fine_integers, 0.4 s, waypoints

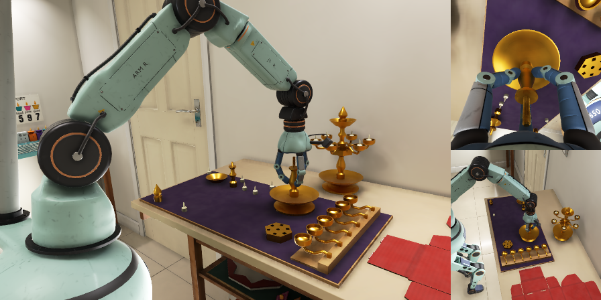R 486 -207 97, 0 0 -100, -97 23 0, 23, tips 0 -18 146, 17 9 146, -18 10 145. Base. Camera -299 -571 418, 76 60 -25, 60 -79 -6
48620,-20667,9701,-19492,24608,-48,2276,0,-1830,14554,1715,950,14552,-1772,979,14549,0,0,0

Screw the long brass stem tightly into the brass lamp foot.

48608,-20672,9802,-20410,23851,-47,2953,0,-2262,14592,2082,1148,14606,-2109,1171,14602,-20,-4,1
